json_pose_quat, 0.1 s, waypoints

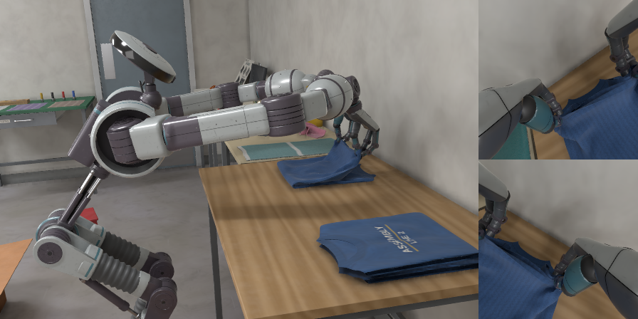R 932 -63 117, -21 2 -98, 97 -7 -22, 0, tips 20 53 151, 30 69 156, 6 70 152. L 943 141 115, -23 1 -97, -97 7 23, 0, tips 21 -58 151, 30 -71 154, 7 -68 154. Base. Camera 169 -1647 608, 18 94 -28, 98 -20 -5
{"right": {"position": [0.932, -0.063, 0.117], "rotation": [0.083, -0.727, -0.678, 0.070], "gripper": 0.000, "thumb": [0.020, 0.053, 0.151], "index": [0.030, 0.069, 0.156], "middle": [0.006, 0.070, 0.152]}, "left": {"position": [0.943, 0.141, 0.115], "rotation": [0.080, 0.677, -0.727, -0.081], "gripper": 0.000, "thumb": [0.021, -0.058, 0.151], "index": [0.030, -0.071, 0.154], "middle": [0.007, -0.068, 0.154]}, "base": [0.000, 0.000, 0.000]}

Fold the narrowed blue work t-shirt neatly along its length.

{"right": {"position": [0.947, -0.065, 0.092], "rotation": [0.061, -0.727, -0.682, 0.052], "thumb": [0.026, 0.083, 0.137], "index": [0.028, 0.042, 0.143], "middle": [0.007, 0.065, 0.150]}, "left": {"position": [0.958, 0.139, 0.090], "rotation": [0.072, 0.679, -0.727, -0.073], "thumb": [0.026, -0.087, 0.136], "index": [0.029, -0.051, 0.145], "middle": [0.007, -0.058, 0.149]}, "base": [-0.001, 0.000, 0.000]}
